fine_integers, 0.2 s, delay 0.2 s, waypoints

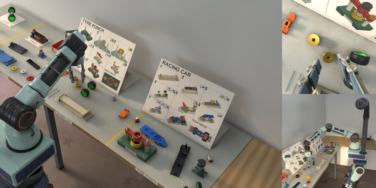R 582 256 57, 0 0 -100, 61 -79 0, 45. Base. Camera -517 -988 1414, 60 44 -67, 60 -80 2
58169,25614,5692,-29722,-10163,68,4517,0,0,0

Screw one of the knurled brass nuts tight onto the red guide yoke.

58175,25519,5586,-29762,-10067,9,4518,3,-11,0
